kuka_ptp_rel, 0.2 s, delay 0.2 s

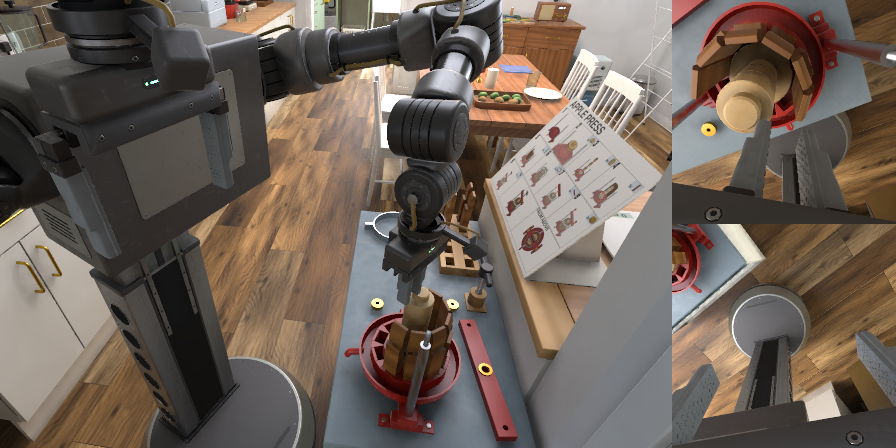R joints 143 31 -89 125 -84 53 -172, 341 -185 1316, 0 0 -100, 0 -100 0, 110. L joints 107 15 -112 110 -68 9 -8, 475 112 1022, 1 0 -100, -20 -98 0, 22. Torso joints 801. Base. Camera 607 -345 1502, -42 68 -60, 85 53 1

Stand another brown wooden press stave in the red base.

R: PTP_REL {A1 0.12, A2 0.25, A3 0.00, A4 0.06, A5 -0.11, A6 0.12, A7 -0.20}
L: PTP_REL {A1 1.74, A2 7.39, A3 -2.39, A4 2.54, A5 -0.49, A6 -0.04, A7 2.34}
